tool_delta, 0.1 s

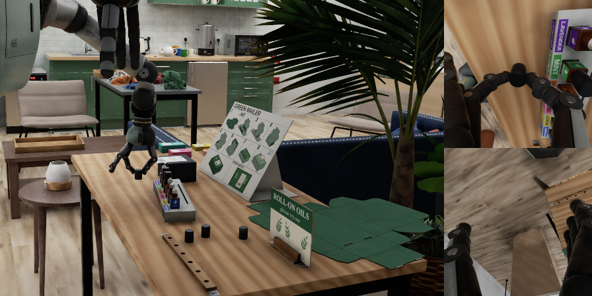R -163 68 854, 0 100 0, -5 0 100, 126, tips 0 -75 145, 23 74 147, 0 74 147, -23 74 147. L -253 474 1716, -7 100 0, 99 7 9, 17, tips 0 18 144, 23 -87 141, 0 -17 146, -23 -83 142. Base. Camera 566, 1 22 97, 100 -3 0

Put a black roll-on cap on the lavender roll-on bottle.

R499500500500500500500t500500500i500500500m500500500r500500500 L520529476500497462486t500485494i500498499m500525489r500505503 B500500500
